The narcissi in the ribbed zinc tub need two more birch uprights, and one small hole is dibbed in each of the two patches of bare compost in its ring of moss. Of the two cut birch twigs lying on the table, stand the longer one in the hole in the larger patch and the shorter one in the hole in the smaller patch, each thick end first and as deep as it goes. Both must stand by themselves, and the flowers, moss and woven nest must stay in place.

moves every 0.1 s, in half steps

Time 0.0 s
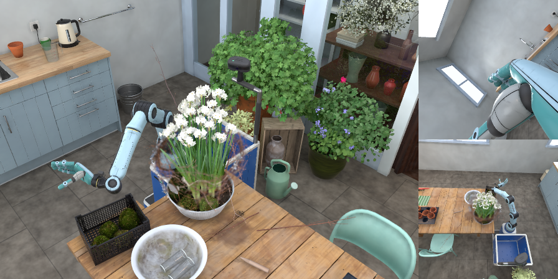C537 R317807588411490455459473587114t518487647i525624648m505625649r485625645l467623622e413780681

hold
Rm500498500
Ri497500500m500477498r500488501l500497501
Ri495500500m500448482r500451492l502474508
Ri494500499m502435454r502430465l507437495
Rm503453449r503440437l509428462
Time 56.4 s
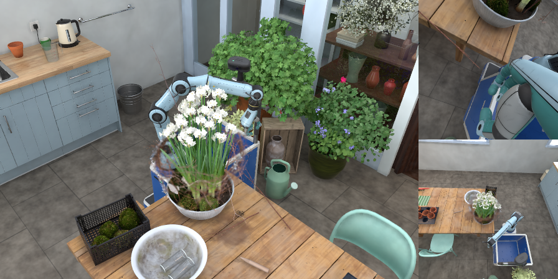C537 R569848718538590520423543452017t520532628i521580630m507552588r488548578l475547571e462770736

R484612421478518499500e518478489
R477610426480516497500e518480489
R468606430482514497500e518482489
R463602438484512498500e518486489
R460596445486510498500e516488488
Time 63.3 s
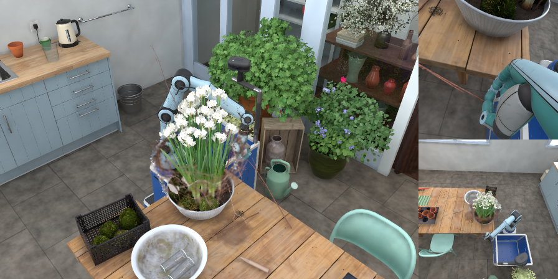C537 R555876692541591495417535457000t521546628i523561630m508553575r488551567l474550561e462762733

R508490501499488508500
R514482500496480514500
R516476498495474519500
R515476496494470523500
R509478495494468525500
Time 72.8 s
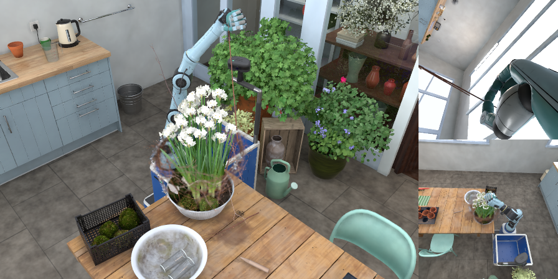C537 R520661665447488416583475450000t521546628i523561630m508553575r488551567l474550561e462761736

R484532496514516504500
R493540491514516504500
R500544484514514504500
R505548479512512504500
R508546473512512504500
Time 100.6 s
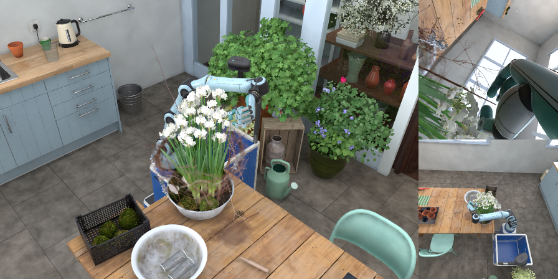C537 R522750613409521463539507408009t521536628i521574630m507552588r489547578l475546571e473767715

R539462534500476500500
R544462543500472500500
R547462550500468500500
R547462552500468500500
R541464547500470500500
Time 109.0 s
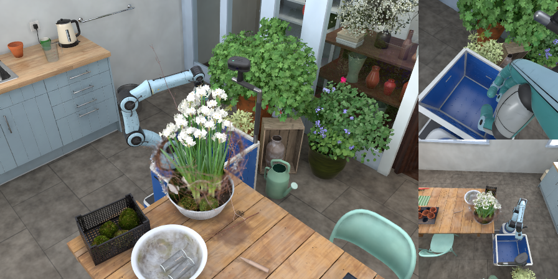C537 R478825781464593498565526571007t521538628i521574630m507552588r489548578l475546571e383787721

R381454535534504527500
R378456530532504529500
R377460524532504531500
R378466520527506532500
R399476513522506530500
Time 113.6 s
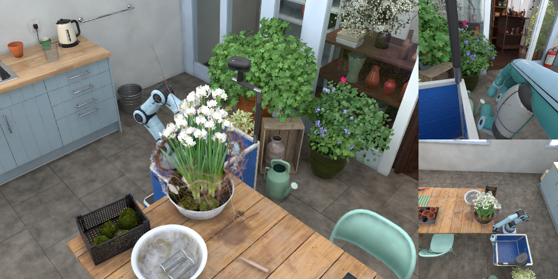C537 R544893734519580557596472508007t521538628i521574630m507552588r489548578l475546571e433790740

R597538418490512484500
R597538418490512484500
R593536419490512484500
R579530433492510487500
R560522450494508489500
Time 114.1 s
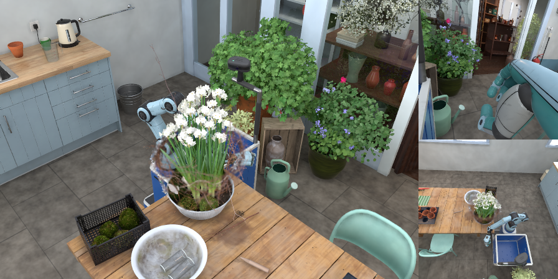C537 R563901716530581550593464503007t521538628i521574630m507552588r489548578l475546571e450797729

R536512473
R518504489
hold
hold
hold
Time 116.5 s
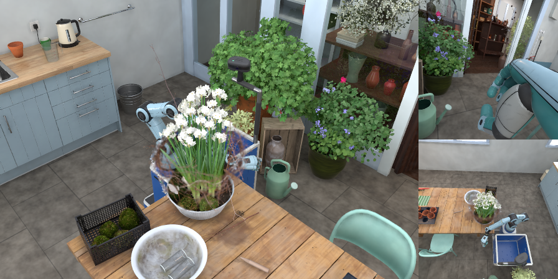C537 R572905708534584542593462500007t521538628i521574630m507552588r489548578l475546571e451807728

R545518440479512505500
R551518429477514505500
R554520421473518506500e540506478
R560520412471520506500e542506476
R563522404467522507500e546510477
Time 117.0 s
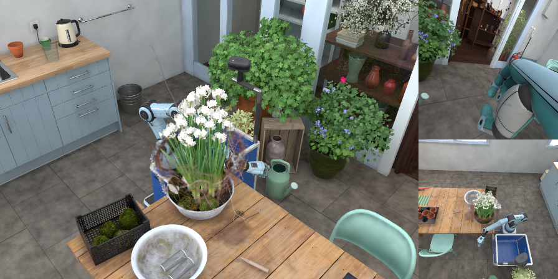C537 R583909692534591524594466496007t521538628i521574630m507552588r489548578l475546571e459808723

R564522396465522507500e548516475
R565520391463524506500e550520475
R564520386460526508500
R564516382460526508500
R561516380460528508500
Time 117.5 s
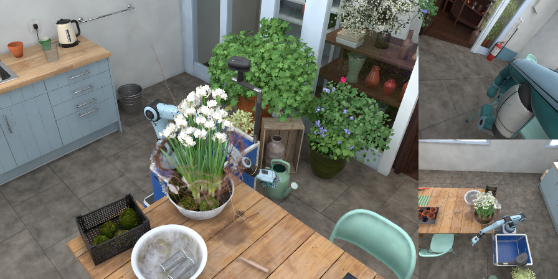C537 R596914668529595495595470489007t521538628i521574630m507552588r489548578l475546571e471811717

R557512379458528508500
R552510381458528510500
R550506384458528510500
R545504388458530510500
R538502395460530508500e551554483
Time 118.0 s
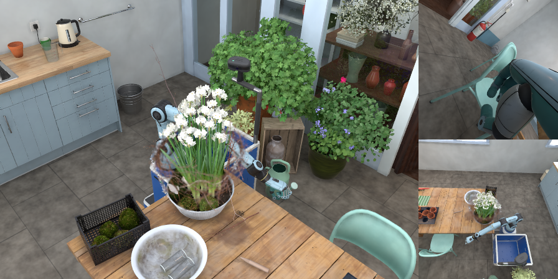C537 R607916641518591464594473478007t521538628i521574630m507552588r489548578l475546571e484818711

R531498402460530508500e549558485
R526496409462528508500e545560487
R521496416464526509500e544558488
R518496424466526509500e542556488
R512494433469526507500e540554490
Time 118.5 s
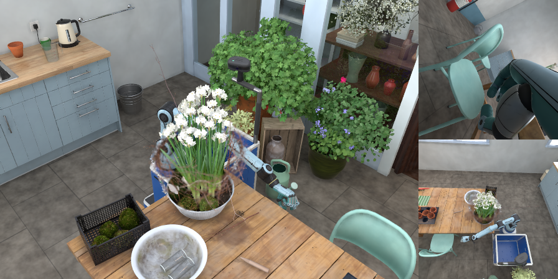C537 R612916620502580440590472467007t521538628i521574630m507552588r489548578l475546571e494829707

R509494443473524506500e538550492
R504494450475522506500e533546493
R502496458477520507500e529544494
R501496466479518505500e527540494
R500496472483516506500e523534495
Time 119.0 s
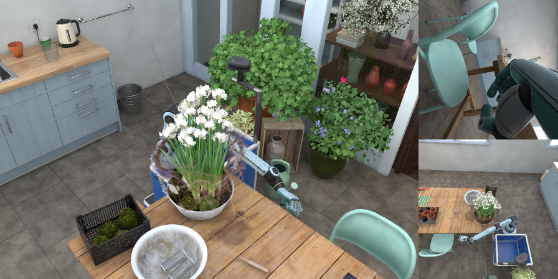C537 R612914609488569428585470457007t521538628i521574630m507552588r489548578l475546571e501838706

R499496478485512504500
R498496484490510502500
R498498490491508503500
hold
hold
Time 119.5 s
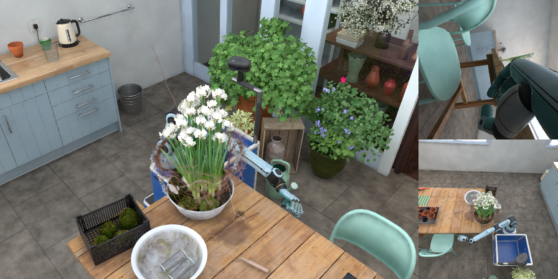C537 R612913606481563424583468454007t521538628i521574630m507552588r489548578l475546571e504842705

hold
hold
R498480498498504500500
R494458497496508497500
R488426498492514497500e497476510
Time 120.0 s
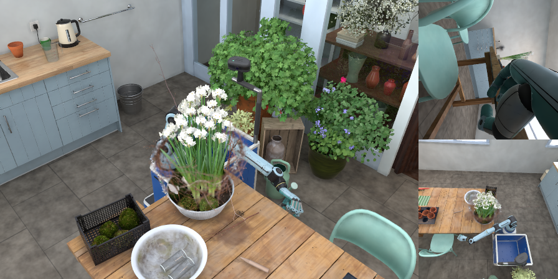C537 R611909605480561424581467452007t521538628i521574630m507552588r489548578l475546571e505841705

R480408501492520499500e496468514
R465402503492528501500e498464516
R450406507493536503500e500460514
R434424508497540506500e500462512
R420438506499544508500e501466506
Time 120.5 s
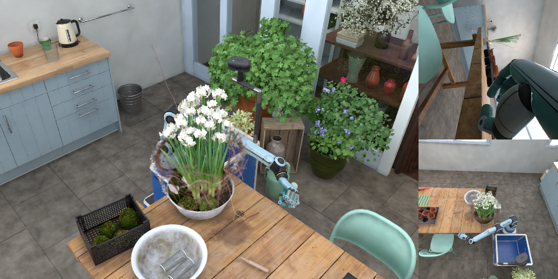C537 R601890606463558427569465437007t521538628i521574630m507552588r489548578l475546571e504833708

R407462498504544513500e500474500
R400478491506544515500
R395490482510542514500
R394502478512540514500
R393510472512536514500e490492474
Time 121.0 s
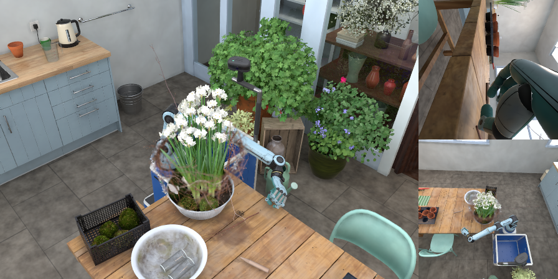C537 R578887604439557445550474417007t521538628i521574630m507552588r489548578l475546571e502828706

R398512466512532512500e488496472
R414514469511526510500e490500474
R439510477509520507500
R464508486
hold
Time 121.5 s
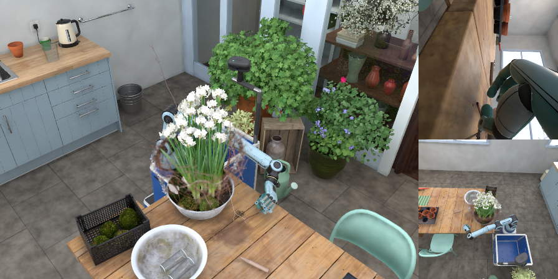C537 R563889599428557459538482409007t521538628i521574630m507552588r489548578l475546571e500827702

hold
hold
hold
Re498508502
Re495524503
Re491536505
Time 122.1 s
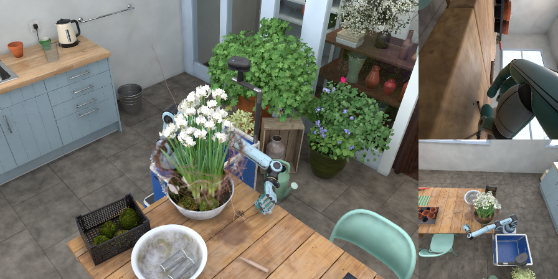C537 R563889599428556459537482409007t521538628i521574630m507552588r489548578l475546571e500828702

Re491544505
Re491548505
Re491546505
hold
hold
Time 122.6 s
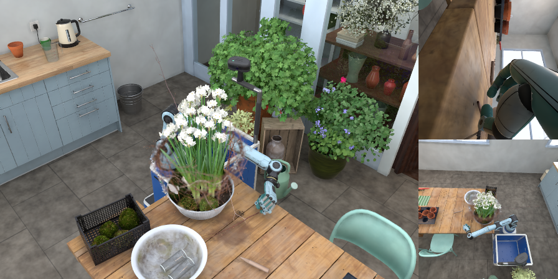C537 R563889599428556459538482409007t521538628i521574630m507552588r489548578l475546571e498837703

hold
hold
R496502497
R491504495502500500500
R483508491504498501500e490482497
R479510491506498501500e488474496
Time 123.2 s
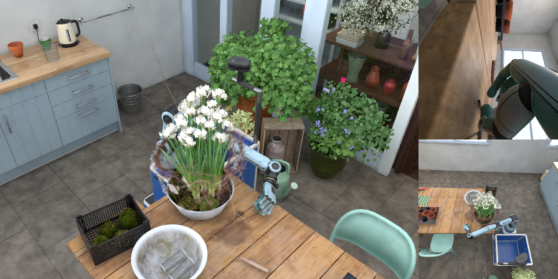C537 R561890598428557460538484409007t521538628i521574630m507552588r489548578l475546571e497837703

R479512491
R481512491504498501500
R485514494
R490510497
R496508497
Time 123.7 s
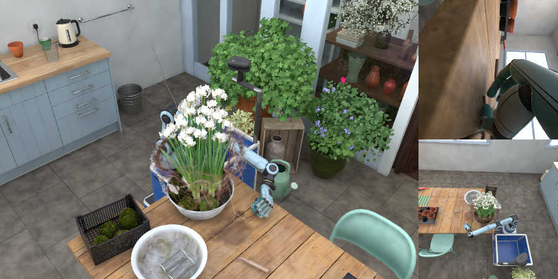C537 R558893597428557460539486409007t521538628i521574630m507552588r489548578l475546571e495834702

hold
R498504500
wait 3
Rt501501500i500496500
Rt501503500i501495500
Ri501495500
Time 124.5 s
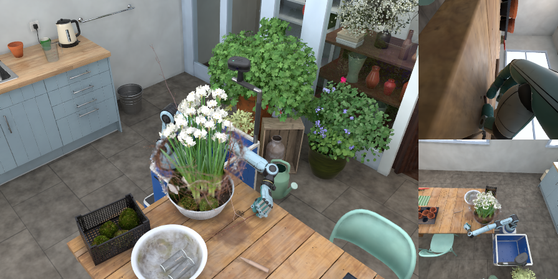C537 R558893597428557460539486409003t520540628i522570630m507552588r489548578l475546571e495834702

Rt501503501i501495500
Rt501503500i500495500
Rt501503500i500495500
Rt501504500i500495500
Rt501504500i501496499
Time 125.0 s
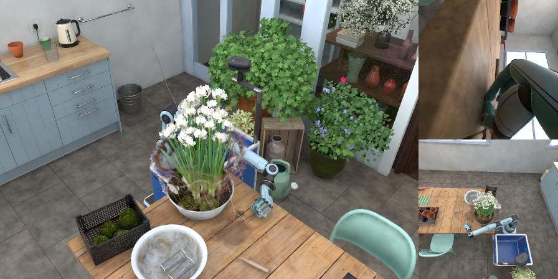C537 R558893597428557460539486409000t520544628i522564630m507552588r489548578l475546571e495834702

Rt501504500
Rt501499500i500499499
Rt501502498i500496498m500500499l500500499
Rt501504497i501494496m500500496r500500497l500500497
Rt501506497i501493496r500500496l501500497
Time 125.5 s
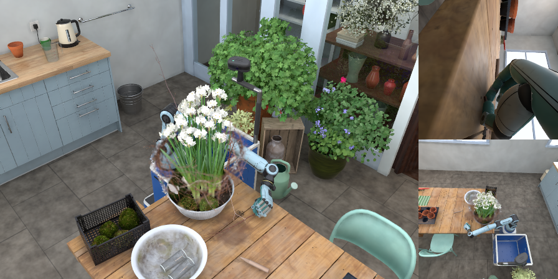C537 R558893597428557460539486409000t520545628i522563630m507552586r489548577l475546569e495834702

Rt501507497m500500496l501501497
Rm500500496r500500496l501501497
Rt501506497i501494497m500500496l501501497
Ri501493496m500500496r500500497l500500497
Rt501507497m500500496r500501497l500500497
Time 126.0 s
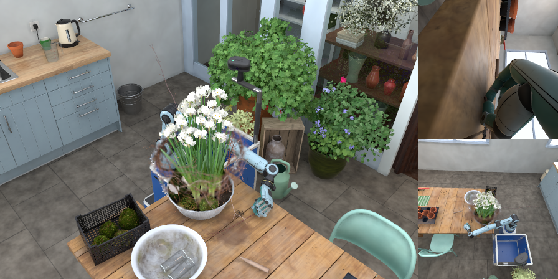C537 R558893597428557460539486409000t520545628i522563630m508552580r489547572l475547564e495834702

R500500500t501505498i501495497r499501497
Rt501502499i501497499m500501497r499501497l500501498
R502500500t501503498i501496498r499501498
R508500503t501504498m500501498l500501499
R517500507501500496500t501505498i501494497r500502499l500501499
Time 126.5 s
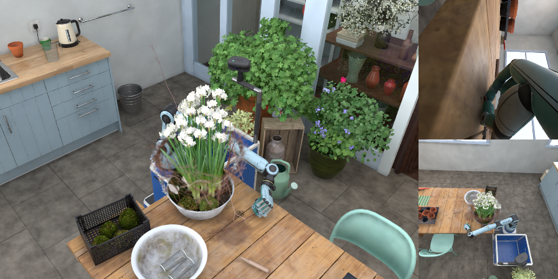C537 R558893597428557460539486409000t520545628i523563630m508553576r488549568l474548562e495834702

R531500511503500492500t501506497i501493496r500502499l500501499e516490498
R544500515506500489500t501508496r500502499l500501499e523482497
R556500519506500485500t501507497m500501499r500501499
R564498520507500483500t501504498i501496497r500501499
R574500521507498479500
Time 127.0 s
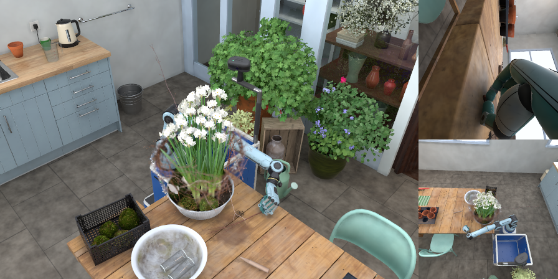C537 R569894600434565463538486408000t520545628i522563630m508554575r488551567l474550561e500832701

R582498520510498477500
R588500519510498475500e539496494
R590500518510500473500e544494490
R591500514510500473500t501505498i501495498e542500490
R591500512510500471500t501506497i501494497
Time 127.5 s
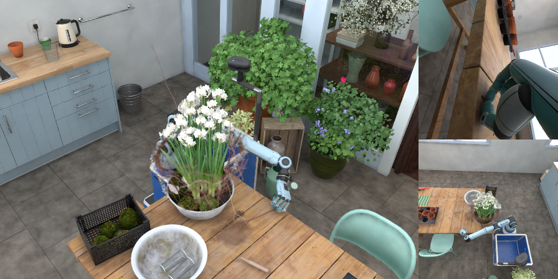C537 R588894604447579468535486408000t520545628i523563630m508554574r488551567l474550561e508832700

R592500508511498469500t501505498i501495498e539500486
R592500504511498469500t501506497i501494497e539500486
R589500499509500467500t501507496i501493496
R590502495507500465500t502508496i502492495e533508485
R586500491504502462500t502509495i502491494e528506486
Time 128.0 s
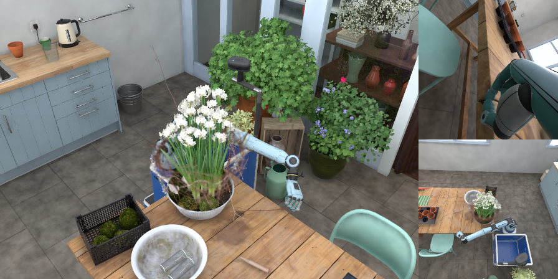C537 R609895605467591474532484407000t521548626i524560629m508554574r488551567l474550561e517834697

R583498488498504459500t502509496i502491495e524508489
R575498485494506459500e517508493
R565500482490506458500e513508496
R554500480488506460500e507512497
R544498476486508459500e500516500
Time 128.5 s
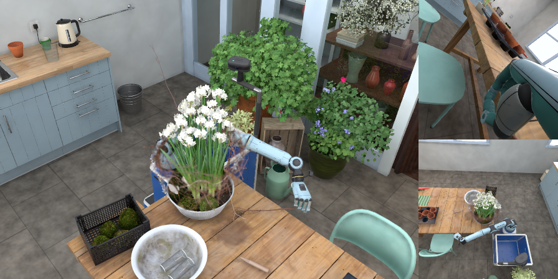C537 R624895601493595470521472406000t520548626i523560629m508554574r488551567l474550561e521836695

R532498475486510461500e496512499
R520500473488510462500e492504497
R510500477491510468500e490500499
R501500482495508477500t501505498i501495497m500501498r499501497l500501498
R498500490t500500501i500500499r499501498
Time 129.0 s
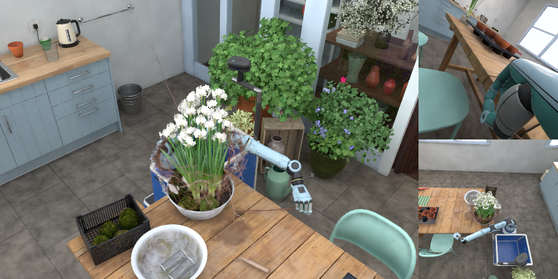C537 R629895596512592464507463407000t520548626i523560629m508555573r488552565l474550560e520837694

R497498495499502494500t500499501i501500500m500499502r500499501l501500501
Rt500499500m500498505r500498504l501498504
Ri500499499m500498506r500498505l501498504
Rm500499504r500499504l501499503
Rm500500503l501499502
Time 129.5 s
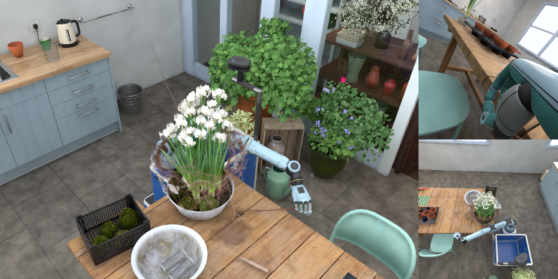C537 R629895596513592463506462408000t520546627i523561629m508552579r488550570l474548564e520837694

Rt501501500m500500502
Rr500500501l501500501
hold
Rt500501500
hold
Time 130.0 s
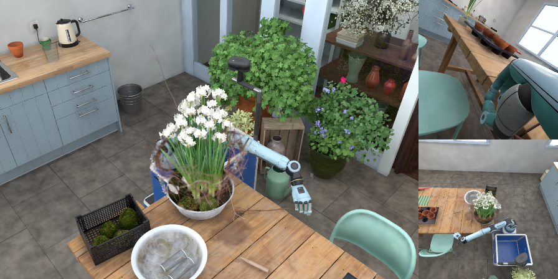C537 R629895596513592463506462408000t520546627i523562629m508552580r488550572l475548565e520837694

R500500500t500502500
Ri500498500
hold
hold
hold
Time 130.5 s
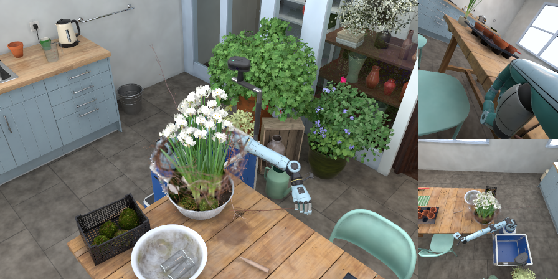C537 R629895596513592463506462408000t520547627i522562630m508552580r488550572l475548565e520837694

hold
hold
hold
hold
hold
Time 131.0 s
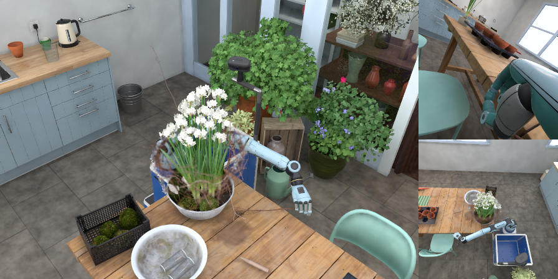C537 R629895596513592463506462408000t520547627i522562630m508552580r488550572l475548565e520837694

R489490504494502499500t500501500i500499499m500500501r500499501l501500501
R476478513488504498500t501497500i500504499m500500503r500500502l500500502
R460464522481504495500t501492501i499510500m500498505r500499505l501498503
R449458529477502492500t500490502i498512500m500499505r500499506l501498504
R438460535477500490500t500493500m500499504r500498504l500498503e430474546
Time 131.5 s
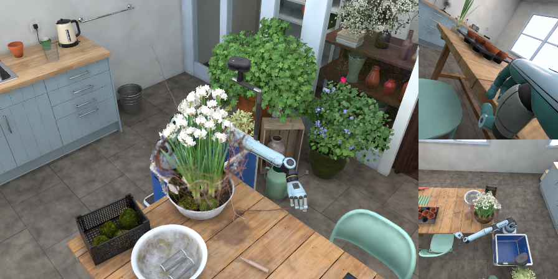C537 R622889599515587453503452412005t521539629i521572630m508551586r488548577l475546569e514834699

R432470536479500491500r500500502l500500502
R426486535481500491500t500499499m499501502r500500501
R422502533483500491500l500501501
R421518530487498494500
R425526529489498494500
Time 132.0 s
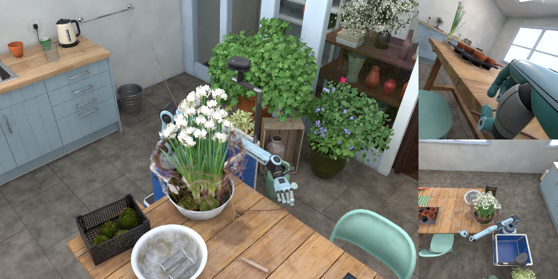C537 R606887606522579443501441419009t521537628i521575630m507552588r488548579l475547571e498830708

R438526523e452490523
R455522517494500497500e469488516
R474512510
hold
hold
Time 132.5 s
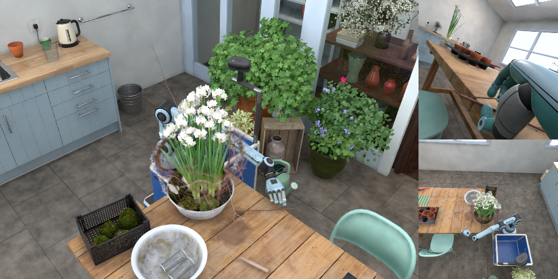C537 R599891608523576440500438421009t521537628i521575630m507552588r488548579l475547571e490828711

hold
hold
hold
hold
hold
